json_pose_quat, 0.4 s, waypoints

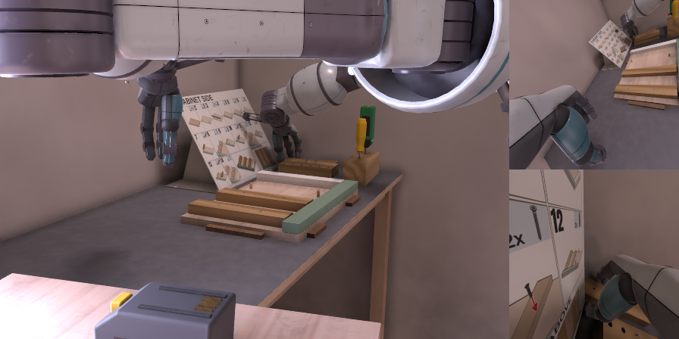R 943 -547 874, 5 -16 -99, 28 -94 17, 64, tips 25 43 153, 30 126 155, 6 130 154. L 532 278 1064, 0 0 -100, -91 40 0, 60, tips 21 -18 154, 29 -98 155, 6 -98 154. Base. Camera -310 905 1259, 68 -70 -21, -72 -69 0
{"right": {"position": [0.943, -0.547, 0.874], "rotation": [0.083, 0.986, 0.143, 0.015], "gripper": 0.064, "thumb": [0.025, 0.043, 0.153], "index": [0.030, 0.126, 0.155], "middle": [0.006, 0.130, 0.154]}, "left": {"position": [0.532, 0.278, 1.064], "rotation": [0.000, 0.546, -0.838, 0.000], "gripper": 0.060, "thumb": [0.021, -0.018, 0.154], "index": [0.029, -0.098, 0.155], "middle": [0.006, -0.098, 0.154]}, "base": [0.000, 0.000, 0.000]}

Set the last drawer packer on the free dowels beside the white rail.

{"right": {"position": [0.942, -0.549, 0.874], "rotation": [0.080, 0.986, 0.143, 0.012], "thumb": [0.022, 0.042, 0.153], "index": [0.030, 0.123, 0.155], "middle": [0.006, 0.126, 0.154]}, "left": {"position": [0.531, 0.279, 1.064], "gripper": 0.059, "thumb": [0.022, -0.018, 0.154]}}
